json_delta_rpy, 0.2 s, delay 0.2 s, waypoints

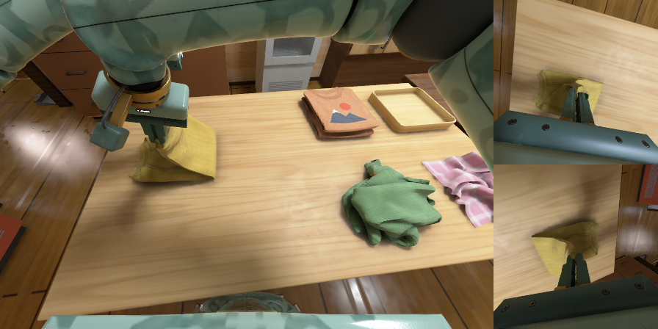R 450 170 159, 20 29 -94, -12 96 27, 5. L 585 186 159, 14 5 -99, 12 -99 -3, 4. Base. Head 0 55. Camera 207 0 411, 57 0 -82, 0 -100 0

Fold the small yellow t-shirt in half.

{"right": {"position": {"x": 0.1, "y": 50.0, "z": -30.0}, "rotation": {"roll": 1.5, "pitch": 0.0, "yaw": 0.0}, "grip": 0.05}, "left": {"position": {"x": 0.1, "y": 50.0, "z": -30.0}, "rotation": {"roll": -2.3, "pitch": 0.3, "yaw": 0.4}, "grip": 0.05}, "head": {"pan": -0.2, "tilt": 0.0}}
